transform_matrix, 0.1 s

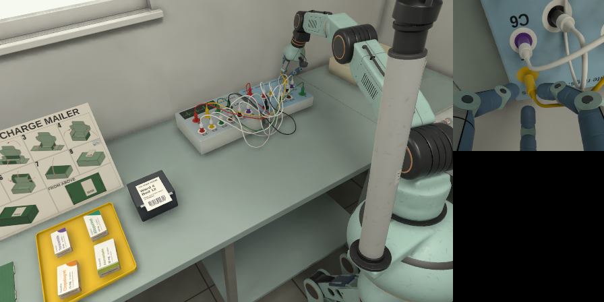R 711 -198 104, 28 6 -96, 62 75 23, 24, tips 0 -21 147, 18 10 146, -16 9 146. Base. Camera -297 667 785, 67 -35 -65, -51 -86 -6
matrix: -0.727 0.624 0.284 0.711 0.663 0.747 0.057 -0.198 -0.177 0.230 -0.957 0.104; gripper: 0.024; thumb: 0.000 -0.021 0.147; index: 0.018 0.010 0.146; middle: -0.016 0.009 0.146
base: 0.000 0.000 0.000

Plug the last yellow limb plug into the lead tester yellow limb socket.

matrix: -0.727 0.625 0.284 0.711 0.663 0.746 0.056 -0.197 -0.176 0.229 -0.957 0.104; gripper: 0.027; thumb: 0.000 -0.022 0.147; index: 0.020 0.014 0.147; middle: -0.017 0.010 0.147
